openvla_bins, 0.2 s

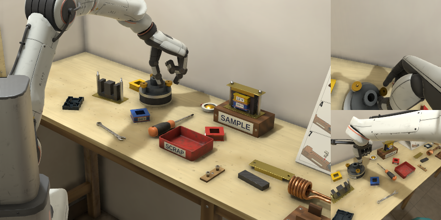R 11 -102 1857, -1 89 45, 95 -13 29, 18, tips 22 39 177, 22 94 178, 8 62 105, -14 57 94, -31 55 84. Base. Camera 799, 1 -90 -43

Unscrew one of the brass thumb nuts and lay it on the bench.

128 128 128 128 128 128 30 128 130 128 128 126 128 128 128 128 128 128 128 128 128 128 128 128 128
